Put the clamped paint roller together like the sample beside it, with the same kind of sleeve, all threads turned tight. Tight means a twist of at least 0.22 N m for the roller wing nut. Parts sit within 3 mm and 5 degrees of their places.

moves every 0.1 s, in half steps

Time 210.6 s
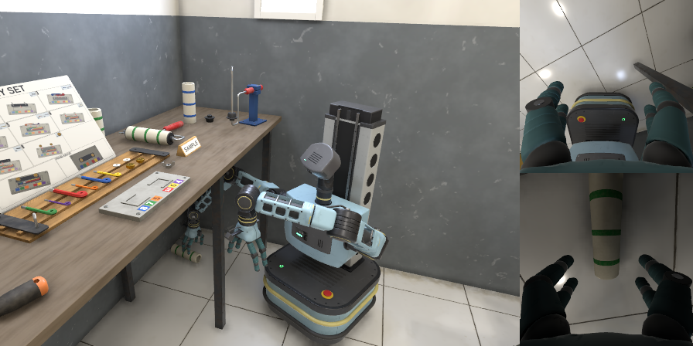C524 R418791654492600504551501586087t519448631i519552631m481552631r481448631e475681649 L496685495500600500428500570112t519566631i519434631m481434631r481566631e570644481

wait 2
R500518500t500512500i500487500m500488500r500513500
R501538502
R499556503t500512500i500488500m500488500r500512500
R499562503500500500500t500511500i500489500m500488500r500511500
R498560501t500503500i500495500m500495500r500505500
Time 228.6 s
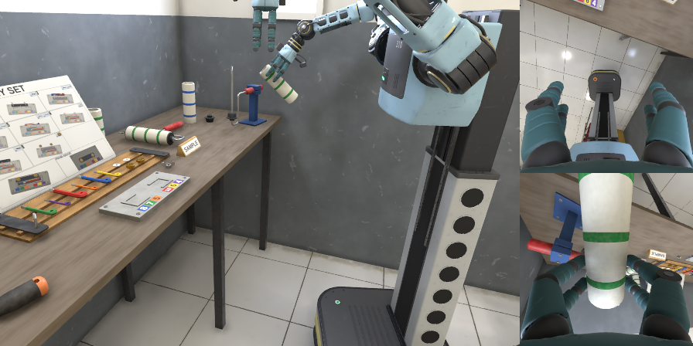C524 R513554629438579498503500400049t519467631i519532631m481532631r481467631e617488605 L505517494500600500504500600112t519566631i519434631m481434631r481566631e544475430

R418374472499506550500
R422374470500504552500
R426374468500504554500
R428372465500504558500
R432370463500504561500
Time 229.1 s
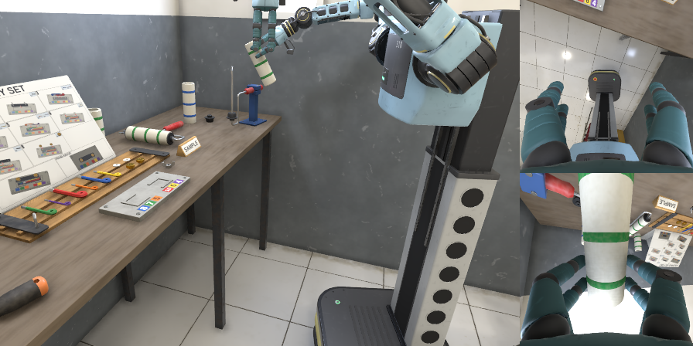C524 R497530624416554500500500400049t519467631i519532631m481532631r481467631e617488605 L505517494500600500504500600112t519566631i519434631m481434631r481566631e544475430

R440374461500502563500
R449384461500502563500
R461402464501500555500
R474424471501500547500
R486450480500500531500
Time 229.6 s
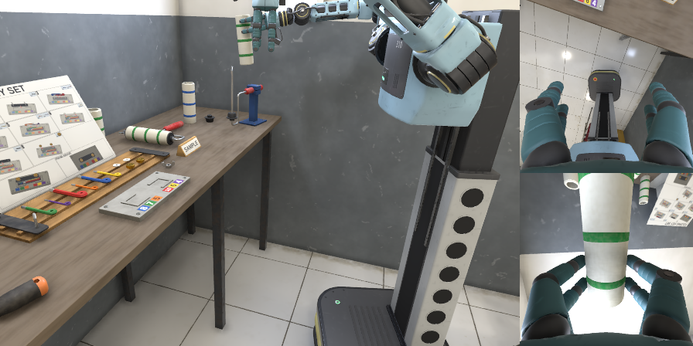C524 R486508617402519502498500400049t519467631i519532631m481532631r481467631e616491606 L505517494500600500504500600112t519566631i519434631m481434631r481566631e544475430

R494474488
hold
hold
hold
hold
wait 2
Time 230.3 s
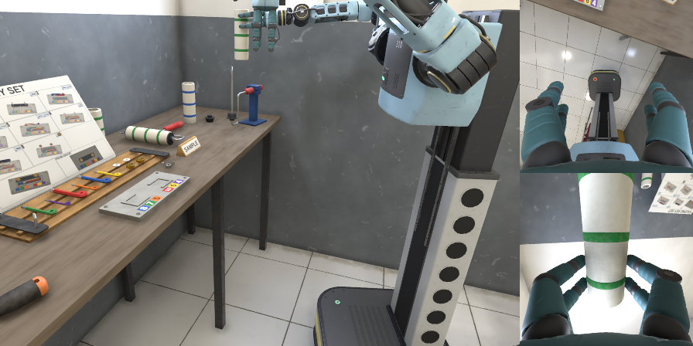C524 R485505616401512502498499400049t519467631i519532631m481532631r481467631e616492607 L505517494500600500504500600112t519566631i519434631m481434631r481566631e544475430

R504498495
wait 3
R504496498
hold
hold
R484498504
R465502511503500501500
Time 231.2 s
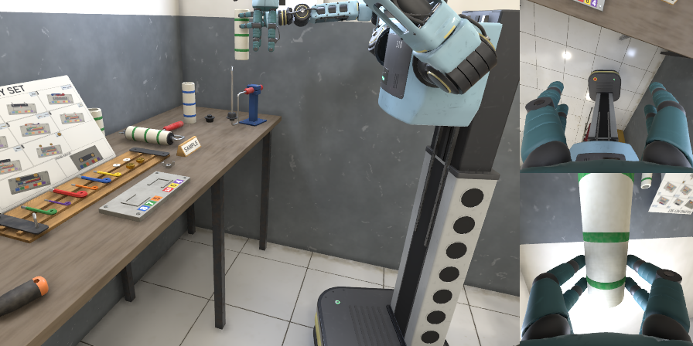C524 R485505616401512502498499400049t519467631i519532631m481532631r481467631e616492607 L505517494500600500504500600112t519566631i519434631m481434631r481566631e544475430

R450522516
R446546518
R461572516501500502500
R478592509
R493604504501502502500
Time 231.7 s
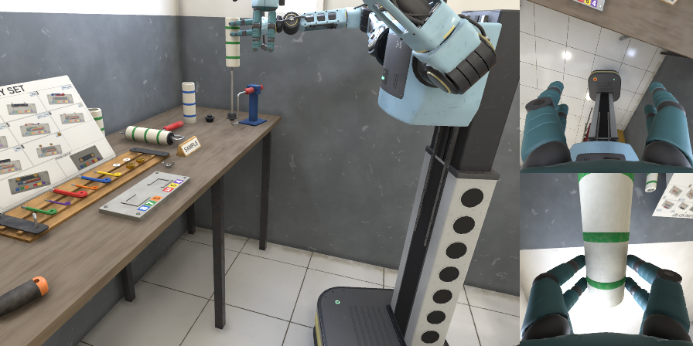C524 R476514620401511501499501400049t519467631i519532631m481532631r481467631e607500610 L504517494500600500504500600112t519566631i519434631m481434631r481566631e544475430

R502608499e485564514 L505498497
R503610496e488558511
R504610494e487556509
R502610495e483548506
R502610495
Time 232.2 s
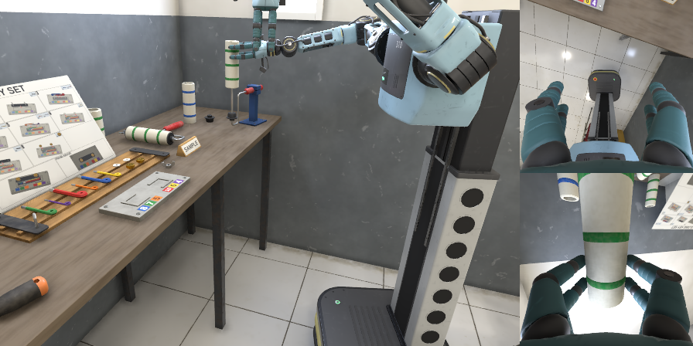C524 R476535620401511502498501400049t519467631i519532631m481532631r481467631e605511613 L505517494500600500504500600112t519566631i519434631m481434631r481566631e544475430

R503608496
R503604496
R504590495
R504574498
R504554498
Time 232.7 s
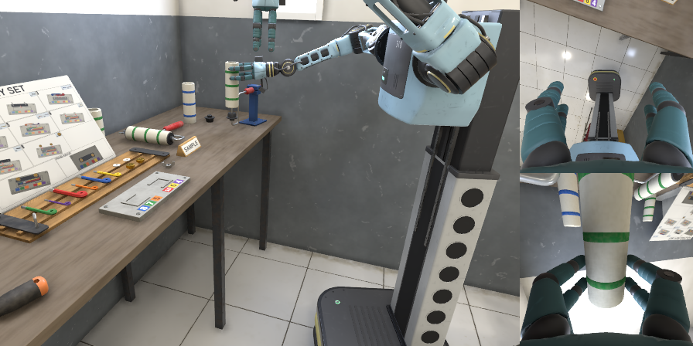C524 R476554619401511502498501400049t519467631i519532631m481532631r481467631e601517613 L505517494500600500504500600112t519566631i519434631m481434631r481566631e544475430

R504542498
R503532496
R503528496
R503526496
R504522498
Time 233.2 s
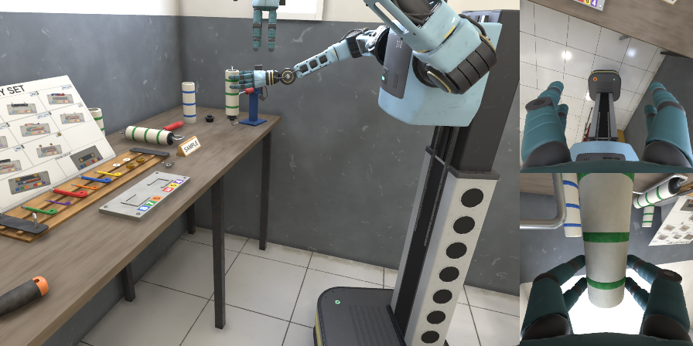C524 R476562619401511502498501400049t519467631i519532631m481532631r481467631e599521613 L505517494500600500504500600112t519566631i519434631m481434631r481566631e544475430

R504516498
hold
hold
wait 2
Rt500502500i500496500m500497500r500503500
R501496497t501500500i500500501m500499500r500500499
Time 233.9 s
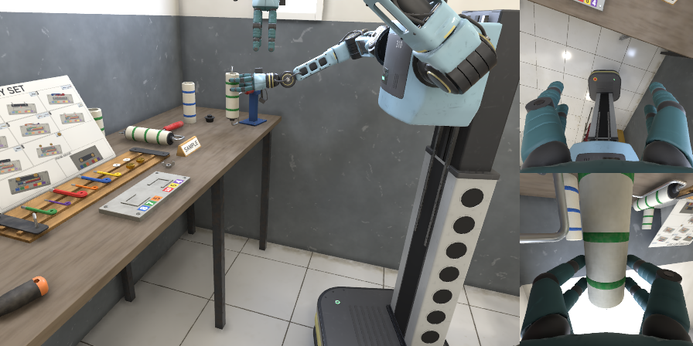C524 R476564620401511502498501400049t519467631i519533631m481532631r481467631e599522613 L505517494500600500504500600112t519566631i519434631m481434631r481566631e544475430

Rt500498500i500502500m500502500r500498500
Rt500496500i500504500m500504500r500496500
Rt499489500i500511499m500511500r500489500
Rt500478500i500522500m500523500r500478501
Rt500480500i500520500r500480500
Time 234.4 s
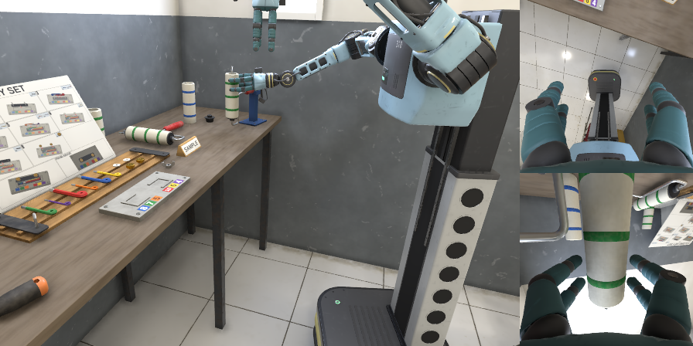C524 R476564620401511502498501400070t518456631i519543631m481542631r481457631e599522613 L505517494500600500504500600112t519566631i519434631m481434631r481566631e544475430

hold
hold
Rt500499500r500498500
hold
hold
R528494497t500505500i500495500m500495500r500505500
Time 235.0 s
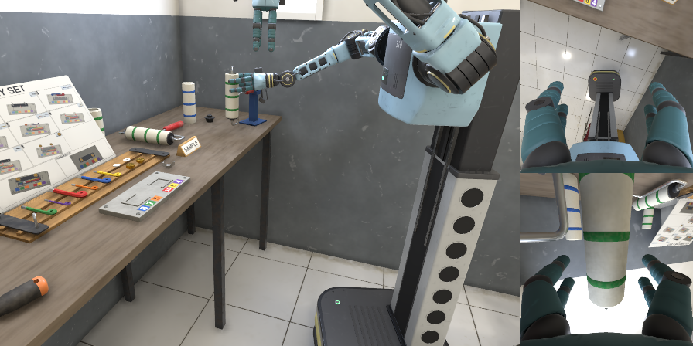C524 R476564620401511502498501400097t519443631i519556631m481557631r481443631e599522613 L505517494500600500504500600112t519566631i519434631m481434631r481566631e544475430

R555490497498500501500
R587476494t500505500m500495500r500505500
R605458494499500498500t500505500i500495500m500495500r500505500
R597424491499500485500t500501500i500499500m500498500r500502500
R576390490499502471500t500506501i500491501m500491501r500509501
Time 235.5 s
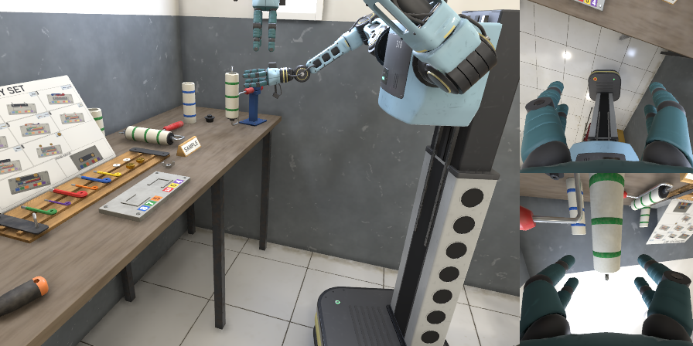C524 R491557619401514503497500400084t519450631i519550631m481550631r481449631e607508612 L505517494500600500504500600112t519566631i519434631m481434631r481566631e544475430

R551364485497502459500t500502500i500498500m500498500r500503500
R532356484498502452500t500507501i500490501m500490501r500510501
R520374483499504449500t500499500i500501500m500501500r500499500
R514400488498504452500t500499500e532480484
R509438491500504464500i500504499r500496499e513500495
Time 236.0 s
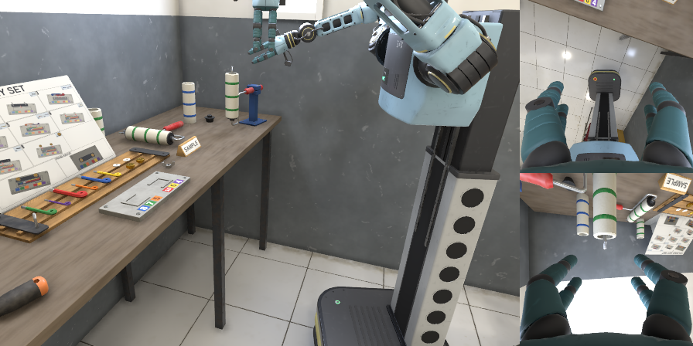C524 R497535617410544505495500400077t519452632i519546632m481546632r481454632e619489605 L505517494500600500504500600112t519566631i519434631m481434631r481566631e544475430

Rt500499499e505514504
R503486496500500491500
hold
R503496496
hold
hold
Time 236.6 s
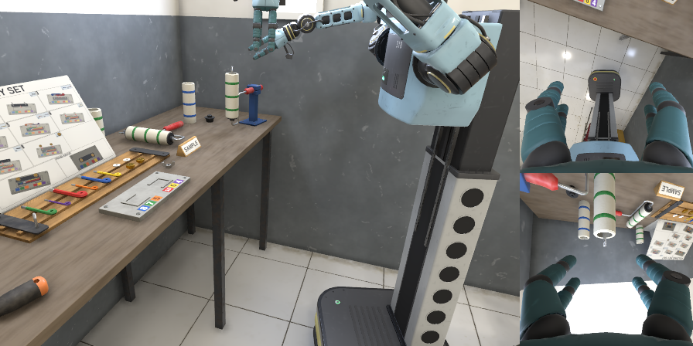C524 R497532617413549505494500400080t519452631i519548631m481547631r481452631e620491605 L505517494500600500504500600112t519566631i519434631m481434631r481566631e544475430

B501499501
B506497505
B517492513
B530487522
B541482530
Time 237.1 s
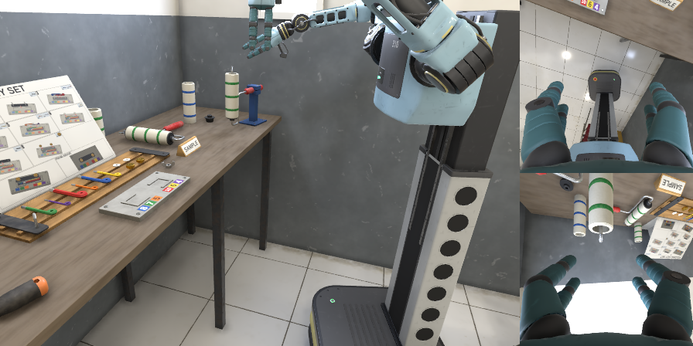C524 R491531616413549503497500400080t519452631i519548631m481547631r481452631e610491608 L502516493500600500501500600112t519566631i519434631m481434631r481566631e540476431

B548478536
B553476540
B555476542
B553477540
B548479536
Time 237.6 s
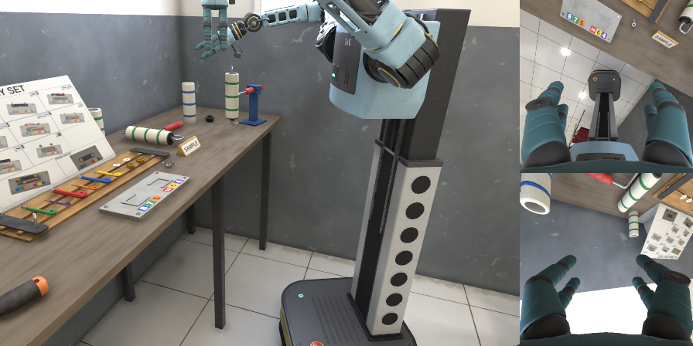C524 R442533609414549490512500401080t519452631i519548631m481547631r481452631e566491618 L471517489500600500487500599112t519566631i519434631m481434631r481566631e522476432

B539483530
B529487522
B516492513
hold
hold
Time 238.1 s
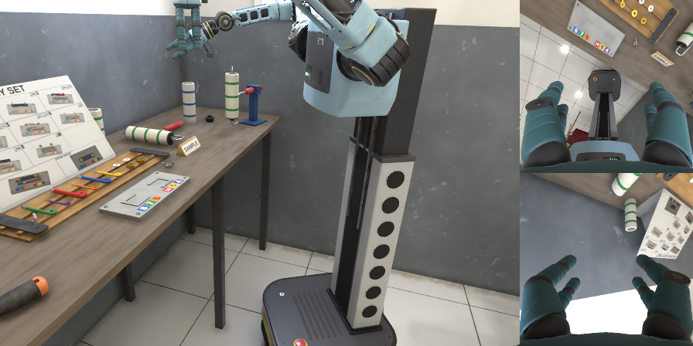C524 R421533602415549484519500402080t519452631i519548631m481547631r481452631e545491620 L458517485500600500480500598112t519566631i519434631m481434631r481566631e513475431

hold
hold
hold
hold
hold
